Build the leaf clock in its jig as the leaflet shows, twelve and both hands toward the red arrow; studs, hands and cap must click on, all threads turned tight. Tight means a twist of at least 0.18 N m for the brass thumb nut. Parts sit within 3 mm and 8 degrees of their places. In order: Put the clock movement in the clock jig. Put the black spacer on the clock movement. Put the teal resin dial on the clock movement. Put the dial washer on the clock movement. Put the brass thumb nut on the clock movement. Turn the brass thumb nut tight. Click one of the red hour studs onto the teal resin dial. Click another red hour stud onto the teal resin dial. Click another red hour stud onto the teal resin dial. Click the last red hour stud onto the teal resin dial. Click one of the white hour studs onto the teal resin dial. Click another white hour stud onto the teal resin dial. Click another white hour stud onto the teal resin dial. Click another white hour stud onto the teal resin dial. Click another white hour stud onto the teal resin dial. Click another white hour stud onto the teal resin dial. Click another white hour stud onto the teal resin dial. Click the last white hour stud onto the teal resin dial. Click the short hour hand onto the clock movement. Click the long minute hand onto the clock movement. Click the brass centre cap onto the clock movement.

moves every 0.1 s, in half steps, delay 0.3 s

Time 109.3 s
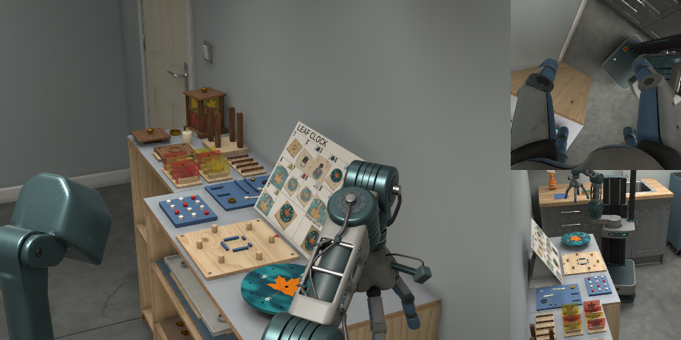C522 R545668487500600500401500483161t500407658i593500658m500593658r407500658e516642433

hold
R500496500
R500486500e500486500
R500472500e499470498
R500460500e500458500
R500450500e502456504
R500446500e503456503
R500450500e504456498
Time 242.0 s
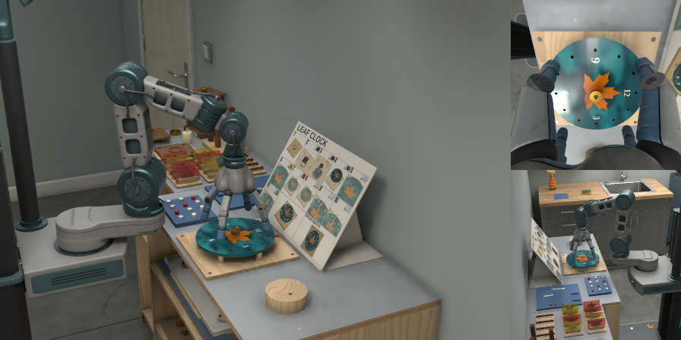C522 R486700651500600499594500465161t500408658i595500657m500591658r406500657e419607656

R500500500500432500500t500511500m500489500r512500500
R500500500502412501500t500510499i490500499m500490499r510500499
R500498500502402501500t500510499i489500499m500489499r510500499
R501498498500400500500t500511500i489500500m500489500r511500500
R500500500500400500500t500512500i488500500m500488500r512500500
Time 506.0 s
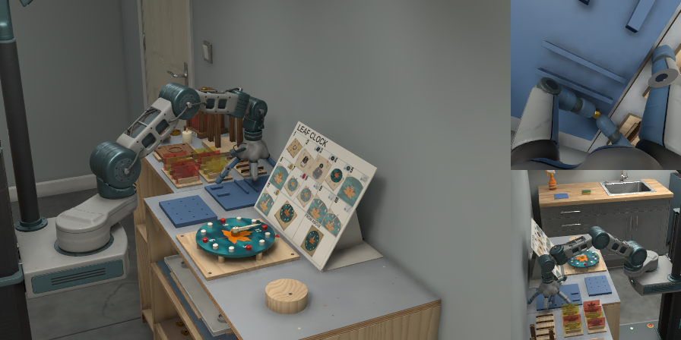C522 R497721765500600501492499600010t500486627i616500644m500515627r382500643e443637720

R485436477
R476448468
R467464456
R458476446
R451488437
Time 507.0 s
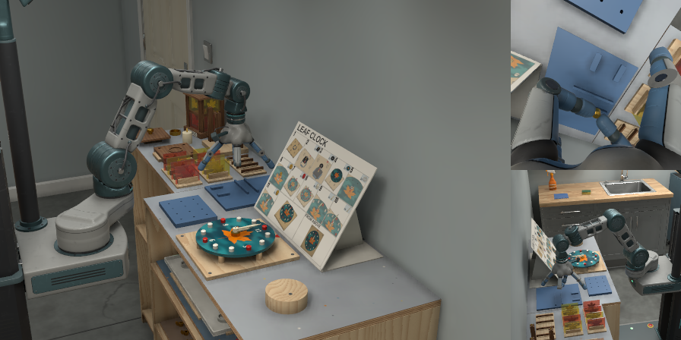C522 R482701745500600501492499600010t500486627i614500646m500515627r387500647e426617706

R467500415499512502500e450484467
R475498412497512501500
R484498411497512501500
R495500409497514501500
R504500408499514502500
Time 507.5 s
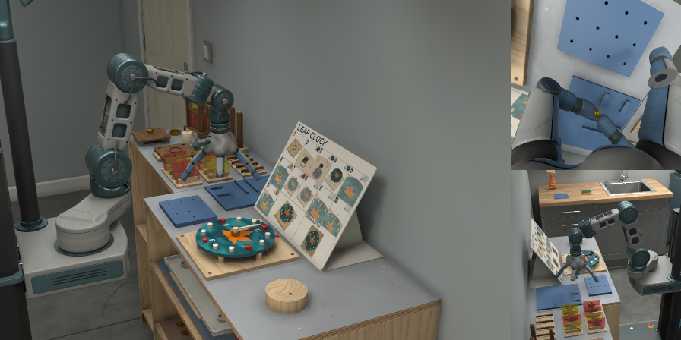C522 R472701723500600501500499600010t500486627i614500646m500515627r387500647e411610695

R510500410499512502500
R518500411497512501500
R523500410498512499500
R524500411500512500500
R526500412500512500500
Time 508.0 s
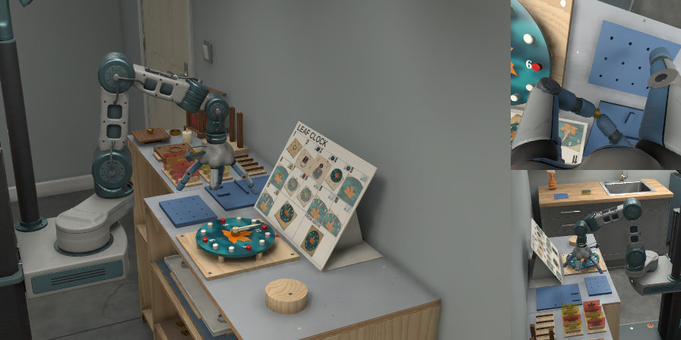C522 R472701699500600501511499599010t500486627i614500646m500515627r387500647e406608687

R528500412497512501500
R526500414498512499500
R526500414498512499500
R526502412500512500500
R527506416500512500500
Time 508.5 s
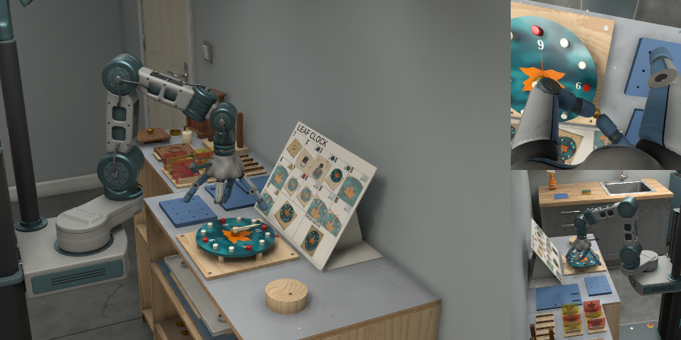C522 R479701675500600500522500598010t500486627i614500646m500515627r387500647e412608682

R521512425498512499500
R515518448498510499500
R509522471500508500500
R505516487
hold
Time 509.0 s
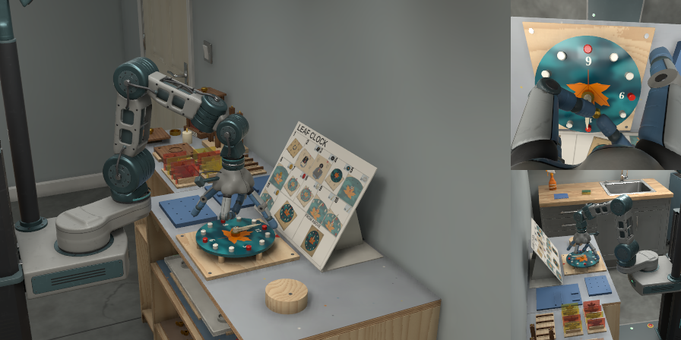C522 R485703653500600500532500595010t500486627i614500646m500515627r387500647e422608675

hold
hold
R499506502
R499512502
R500516500
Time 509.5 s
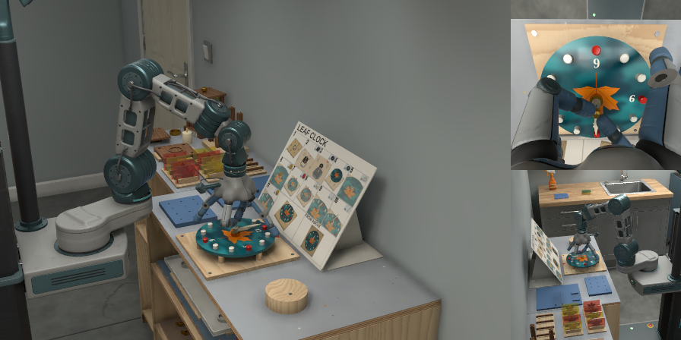C522 R486706651500600501535500594010t500486627i614500646m500515627r387500647e425609672

R500514500
hold
hold
hold
R498500499
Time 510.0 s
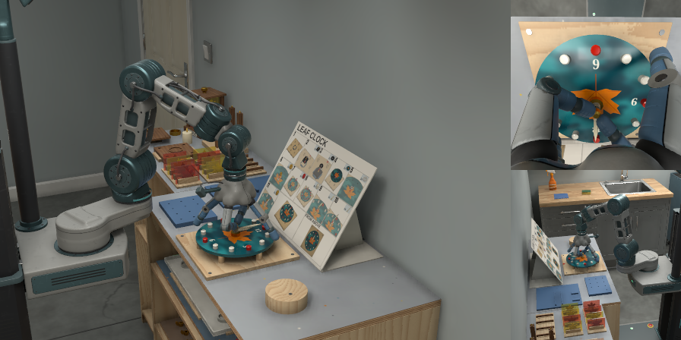C522 R486709651500600501535500594010t500486627i614500646m500515627r387500647e426609672

hold
R501500498
R503500499
R502500501
R499502502
hold
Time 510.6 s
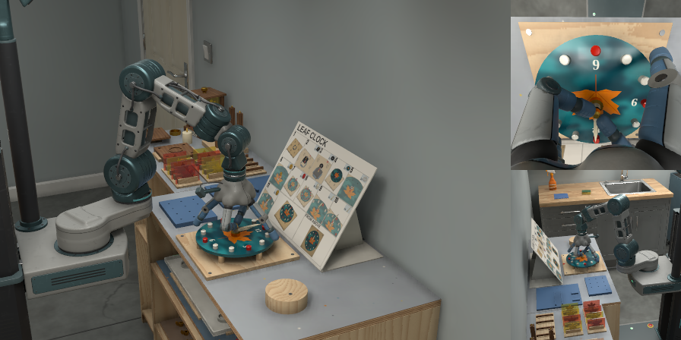C522 R486709651500600500535500594010t500486627i614500646m500515627r387500647e426609672

R500502500
hold
hold
Rt500501499m500499500
Rm500499500
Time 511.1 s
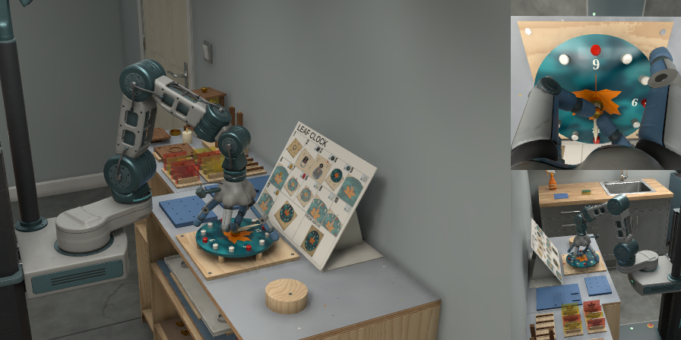C522 R486709651500600500535500594010t500486627i614500646m500515627r387500647e426609672

Rt500499500m500501500
Rt500496500m500503500
Rm500504499
Rm500503500
Rt500498500i504500497r495500497
